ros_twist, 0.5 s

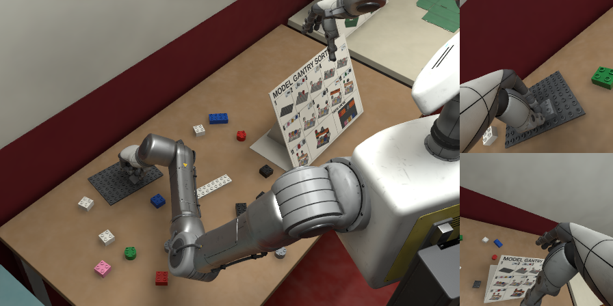R 559 -54 501, 0 0 -100, 100 0 0, 104, tips 9 -10 133, 25 112 135, 7 113 135, -11 113 131. L 667 410 38, 0 1 -100, -90 -44 0, 0, tips 17 -40 134, 18 -59 135, 7 -47 80, -11 -43 71. Base. Camera -386 624 1306, 61 -30 -74, -37 -93 7

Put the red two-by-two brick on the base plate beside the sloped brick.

right_twist: {linear: {x: 0.000, y: 0.001, z: 0.000}, angular: {x: 0.00, y: 0.00, z: 0.00}}
right_gripper: {position: 0.104}
right_thumb: {thumb_x: 0.000, thumb_y: 0.000, thumb_z: 0.000}
right_index: {index_x: 0.000, index_y: 0.000, index_z: 0.000}
right_middle: {middle_x: 0.000, middle_y: 0.000, middle_z: 0.000}
right_ring: {ring_x: 0.000, ring_y: 0.000, ring_z: 0.000}
left_twist: {linear: {x: -0.001, y: 0.001, z: 0.031}, angular: {x: 0.00, y: 0.00, z: 0.00}}
left_gripper: {position: 0.000}
left_thumb: {thumb_x: 0.000, thumb_y: 0.000, thumb_z: 0.000}
left_index: {index_x: 0.001, index_y: 0.005, index_z: -0.002}
left_middle: {middle_x: 0.000, middle_y: 0.000, middle_z: 0.000}
left_ring: {ring_x: 0.000, ring_y: 0.000, ring_z: 0.000}
cmd_vel: {linear: {x: 0.000, y: 0.000}, angular: {z: 0.000}}
